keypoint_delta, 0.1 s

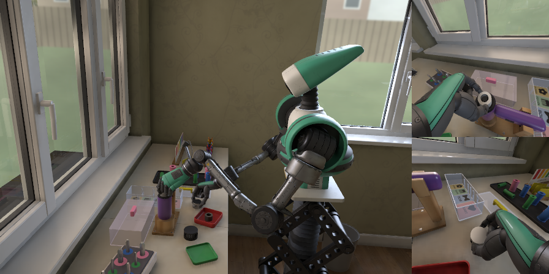R -9 792 1363, -37 87 -32, -66 -1 75, 23, tips 15 20 124, 15 72 125, 6 44 68, -10 41 60, -21 40 55. L -137 626 1163, -26 89 38, 83 0 56, 15, tips 16 -26 124, 16 -68 126, 6 -45 63, -10 -43 56, -22 -42 51. Base. Camera 1563, 1 32 95, 100 -4 0

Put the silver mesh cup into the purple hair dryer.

R499500500491500511510500489t501520496i503480495m500500497r500501497l500501498 L499506500491501492513501507t500501500i501500500m500500500r500500500l500500500 B500500500
